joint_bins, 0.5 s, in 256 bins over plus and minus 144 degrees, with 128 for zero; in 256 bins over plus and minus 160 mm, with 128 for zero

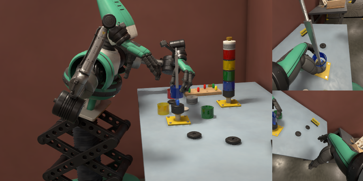R joints 27 75 53 124 91 -115 24, 379 -400 280, 0 0 -100, 100 0 0, 96, tips 15 -12 123, 21 106 124, 4 106 125, -13 107 122, -28 104 102. L joints 91 23 -57 112 73 -75 50, 469 -112 154, -28 -35 -89, -78 63 0, 52, tips 15 -11 124, 24 -77 126, 7 -77 126, -10 -42 56, -22 -42 51. Torso joints 92. Base. Camera 671 -1636 580, -24 93 -27, 97 23 -6

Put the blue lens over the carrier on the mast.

128 128 128 128 128 128 128 255 128 128 128 128 128 128 128 128 128 128 128 128 128 128 128 125 129 126 129 125 131 127 98 128 128 128 128 128 128 128 128 128 128 128 128 128 128 128 128 128 128 128
